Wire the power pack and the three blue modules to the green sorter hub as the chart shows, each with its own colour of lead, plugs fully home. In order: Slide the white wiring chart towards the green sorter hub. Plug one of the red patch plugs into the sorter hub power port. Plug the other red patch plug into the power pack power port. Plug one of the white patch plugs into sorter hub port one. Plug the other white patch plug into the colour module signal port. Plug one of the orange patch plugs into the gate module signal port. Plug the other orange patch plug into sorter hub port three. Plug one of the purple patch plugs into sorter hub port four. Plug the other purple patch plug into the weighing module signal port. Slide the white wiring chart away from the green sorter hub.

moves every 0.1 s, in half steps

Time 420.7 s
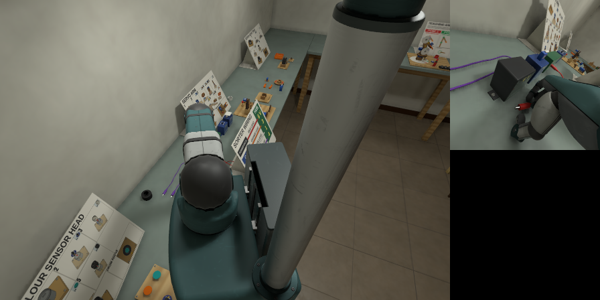C544 R467764454482598502510500600022t517521606i517573607m507543574e478626414

hold
hold
hold
Rt500505500i500495500
R500504500
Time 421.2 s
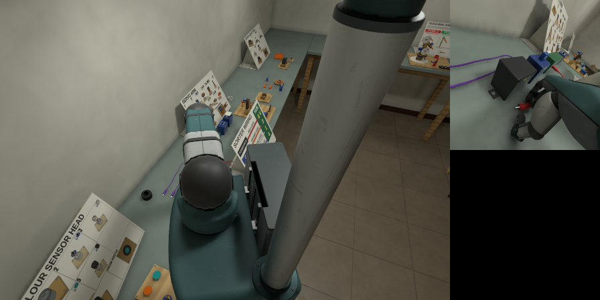C544 R467764454484599501508500600019t517523606i517570607m507543574e478625414

hold
Ri500495500
hold
Rt500497501i501496501
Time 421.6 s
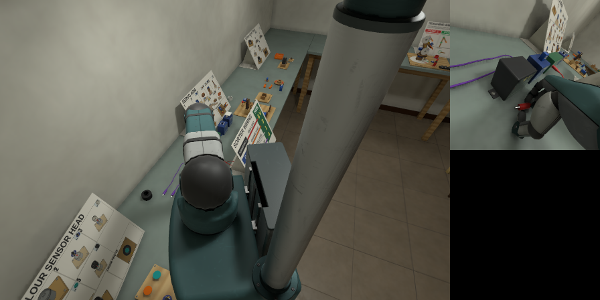C544 R467764454484599501508500600014t517526606i518565607m507543574e478625414

Ri501496501
Ri501495500
Ri500495500
Ri500495500
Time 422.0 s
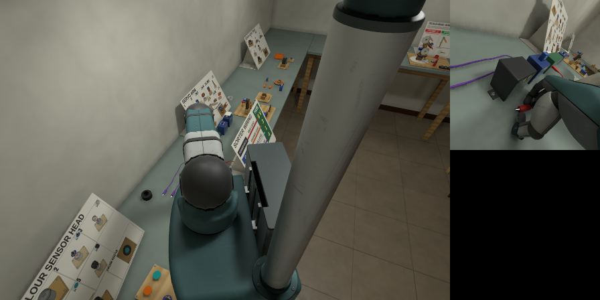C544 R467764454484599501508500600012t517524606i518559608m507543574e478625414

Ri500495500
Ri501495500
Ri501495500
Ri501495500
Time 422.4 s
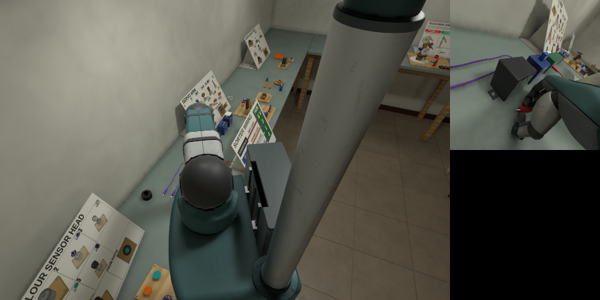C544 R467764454484599501508500600009t517524606i519554608m507543574e478625414

Rt500508498i501493496m500500499
Rt501517494i502487490m500500497
Rt502523491i504484486
Ri503485488m500500497
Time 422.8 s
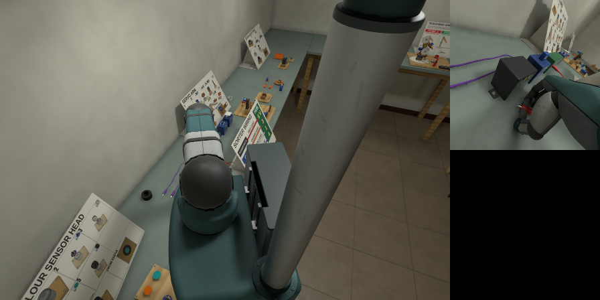C544 R467764454484599501508500600001t518531605i520551606m507543571e478625414

Rt502520490i504480486m500500497
Ri505479485m500500497
Rm500500497
hold
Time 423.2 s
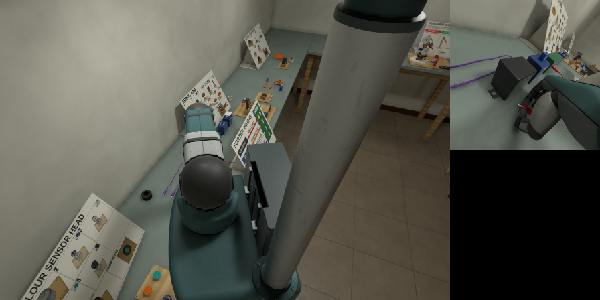C544 R467764454484599501508500600000t518533606i519553608m507544567e478625414

Ri505478483m500500497
Rt501509496i503488493m500500499
Rt500499500i500499500m500500501
Rt500497500i500502500m500500502
Rt500495501i500503499
